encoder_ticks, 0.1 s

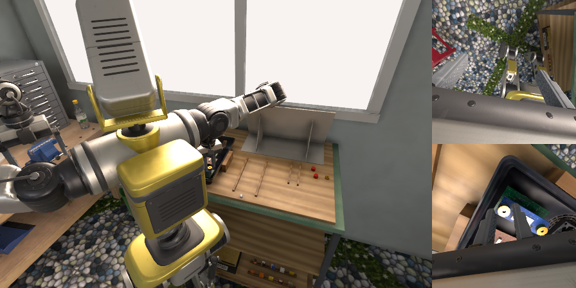R joints 1 91 -38 137 -119 64 -113, 235 -324 81, 1 0 -100, 24 97 1, 27. L joints 119 65 -86 130 -61 104 -110, 290 230 370, 0 0 -100, 0 -100 0, 110. Torso joints 454. Base. Camera -480 136 768, 68 -48 -56, -60 -80 -5
2057,3084,1614,3608,698,2780,764,27,3397,2785,1071,3530,1356,3233,793,110,454,0,0,2048

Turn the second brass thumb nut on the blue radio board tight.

2056,3081,1618,3606,701,2786,458,27,3397,2785,1071,3530,1356,3233,793,110,454,0,0,2048
